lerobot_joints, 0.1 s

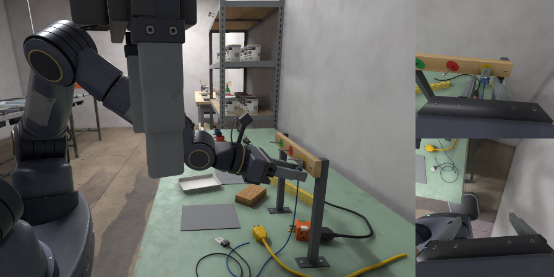R joints 21 -13 10 92 -18 96 -15, 290 -368 382, 0 0 -100, 0 -100 0, 110. L joints -67 69 -47 91 24 -25 12, 629 -140 209, 93 -28 -26, -29 -96 0, 38. Torso joints 501. Camera 266 -569 429, 32 91 -26, 94 -34 -1
{"right_j1.pos": 21.5, "right_j2.pos": -13.1, "right_j3.pos": 9.7, "right_j4.pos": 91.9, "right_j5.pos": -17.5, "right_j6.pos": 96.5, "right_j7.pos": -14.6, "right_grip.pos": 100, "left_j1.pos": -67.2, "left_j2.pos": 69.5, "left_j3.pos": -47.4, "left_j4.pos": 91.0, "left_j5.pos": 23.5, "left_j6.pos": -24.8, "left_j7.pos": 11.7, "left_grip.pos": 35, "t1.pos": 501.0}

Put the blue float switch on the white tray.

{"right_j1.pos": 21.5, "right_j2.pos": -13.1, "right_j3.pos": 9.7, "right_j4.pos": 91.9, "right_j5.pos": -17.5, "right_j6.pos": 96.5, "right_j7.pos": -14.6, "right_grip.pos": 100, "left_j1.pos": -67.2, "left_j2.pos": 69.5, "left_j3.pos": -47.4, "left_j4.pos": 91.0, "left_j5.pos": 23.5, "left_j6.pos": -24.8, "left_j7.pos": 11.7, "left_grip.pos": 0, "t1.pos": 501.0}
